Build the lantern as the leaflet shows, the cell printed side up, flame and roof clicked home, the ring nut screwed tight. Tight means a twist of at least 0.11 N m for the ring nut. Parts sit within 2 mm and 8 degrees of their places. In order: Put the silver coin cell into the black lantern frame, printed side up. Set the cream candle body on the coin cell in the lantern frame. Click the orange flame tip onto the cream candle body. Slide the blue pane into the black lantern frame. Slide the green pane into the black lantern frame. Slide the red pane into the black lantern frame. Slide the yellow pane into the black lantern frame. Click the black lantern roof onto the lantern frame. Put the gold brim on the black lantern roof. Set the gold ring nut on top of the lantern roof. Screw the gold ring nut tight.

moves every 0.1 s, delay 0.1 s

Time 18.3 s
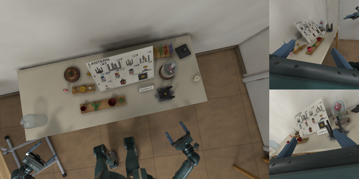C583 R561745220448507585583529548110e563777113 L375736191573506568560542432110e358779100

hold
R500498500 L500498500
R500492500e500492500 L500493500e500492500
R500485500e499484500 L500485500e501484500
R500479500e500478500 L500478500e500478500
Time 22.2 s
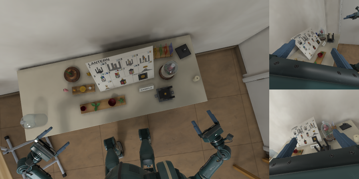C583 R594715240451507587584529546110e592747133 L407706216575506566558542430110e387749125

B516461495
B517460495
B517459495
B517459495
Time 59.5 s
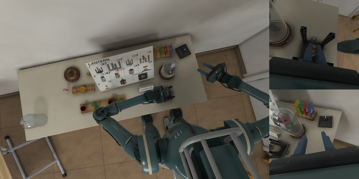C583 R609746315446564555572500570043e699698241 L561771276565575516519504402012e456721238

L500511500
hold
hold
L499503500
L499499500
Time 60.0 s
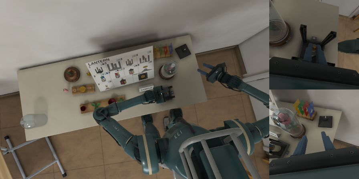C583 R609746315446564555572500570043e699698241 L561773276565574516518505402012e456721238

L500496500
L500493500
hold
L500498500
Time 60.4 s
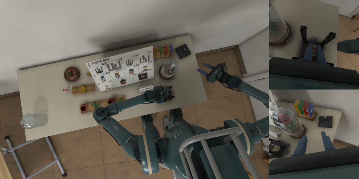C583 R609746315446564555572500570043e699698241 L561771276564575515519504402012e456721239

hold
hold
L500501500
L500503500
L500505500
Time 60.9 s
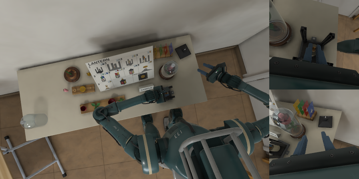C583 R609746315446564555572500570043e699698241 L561771276564575515519504402012e456721239

L500505500500500500510
L500503500500500500507
hold
hold
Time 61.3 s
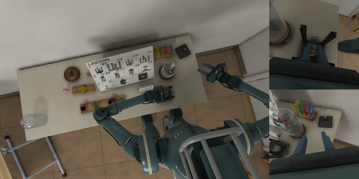C583 R609746315446564555572500570043e699698241 L561773276564575515519504402019e456721238

R499500501500500500497 L499499500
R494499505499502499500 L494494499
R488498512497505497497 L488487498
R478496521494509496497e479510540 L482481496
R470495529492513495500 L477476495
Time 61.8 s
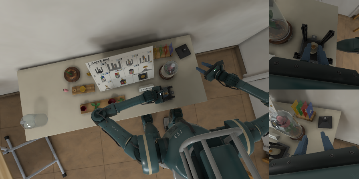C583 R606745318451567555575500566037e697700245 L558769275564575515519504402019e454719237

R466496533491515494497 L474474495500499500500
R464499534490515494500 L473475496500498500500
R464500534489515495497 L470479499500494499500e481478473
R463500533489516495500 L465484503500490498500
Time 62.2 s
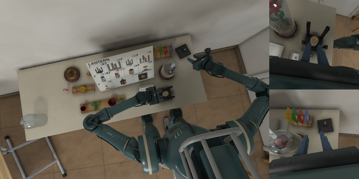C583 R591744333468578554587502549031e680704268 L547758273564575517521504402019e446711228

R463501533489516495497 L460489506500485498500
R464502532490515496500 L458492508500482498500
R468504529491514497497 L457494509500481497500
R473506525492512497500 L457494509501481497500
